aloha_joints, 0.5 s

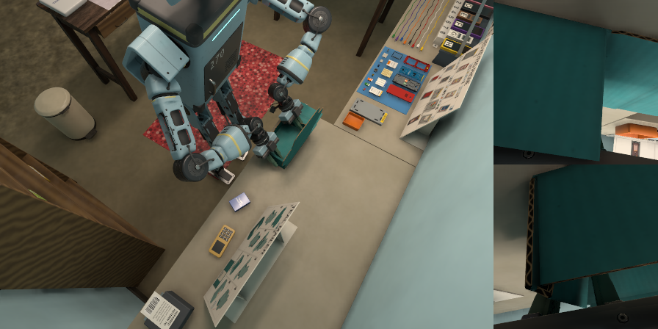R joints 62 39 -95 115 8 -79 96, 433 -161 33, 66 -6 -75, 9 100 0, 31. L joints 84 16 -123 104 16 -73 115, 447 48 24, 69 -6 -72, 10 100 2, 3. Torso joints 505. Base. Camera 598 -639 1120, -23 33 -92, 86 52 -3
[1.473, 0.273, -2.149, 1.813, 0.277, -1.266, 1.999, 0.02, 1.085, 0.682, -1.658, 2.004, 0.132, -1.370, 1.674, 0.28, 0.505, 0.000, 0.000, 0.000]

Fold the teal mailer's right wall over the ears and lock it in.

[1.460, 0.264, -2.161, 1.797, 0.253, -1.274, 2.005, 0.00, 1.082, 0.683, -1.659, 2.002, 0.129, -1.369, 1.675, 0.28, 0.505, 0.000, 0.000, 0.000]
